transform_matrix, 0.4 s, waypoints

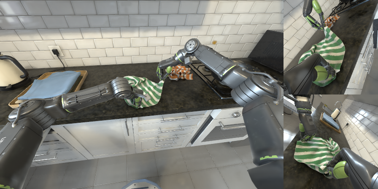R 618 -178 1017, 5 8 -100, 34 94 10, 0, tips 15 40 124, 21 50 126, 4 53 127, -12 47 122, -27 49 109. L 495 -23 926, 1 -1 -100, -87 50 -1, 0, tips 14 -40 126, 22 -48 125, 4 -47 126, -13 -47 122, -28 -49 109. Base. Head -5 42. Camera 106 -9 1357, 74 -6 -67, -9 -100 0
right matrix: -0.939 0.341 0.047 0.618 0.344 0.935 0.084 -0.178 -0.015 0.095 -0.995 1.017; gripper: 0.000; thumb: 0.015 0.040 0.124; index: 0.021 0.050 0.126; middle: 0.004 0.053 0.127; ring: -0.012 0.047 0.122; little: -0.027 0.049 0.109
left matrix: -0.500 -0.866 0.011 0.495 -0.866 0.500 -0.006 -0.023 -0.001 -0.012 -1.000 0.926; gripper: 0.000; thumb: 0.014 -0.040 0.126; index: 0.022 -0.048 0.125; middle: 0.004 -0.047 0.126; ring: -0.013 -0.047 0.122; little: -0.028 -0.049 0.109
base: 0.000 0.000 0.000
head: -0.088 0.734

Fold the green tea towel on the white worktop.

right matrix: -0.939 0.341 0.046 0.618 0.344 0.935 0.084 -0.178 -0.015 0.095 -0.995 1.016; thumb: 0.019 0.074 0.106; index: 0.019 0.029 0.116; middle: 0.005 0.041 0.120; little: -0.028 0.050 0.109
left matrix: -0.500 -0.866 0.010 0.495 -0.866 0.500 -0.006 -0.022 0.000 -0.011 -1.000 0.922; thumb: 0.019 -0.081 0.105; index: 0.019 -0.029 0.115; middle: 0.005 -0.037 0.120; little: -0.028 -0.050 0.109
head: -0.091 0.735
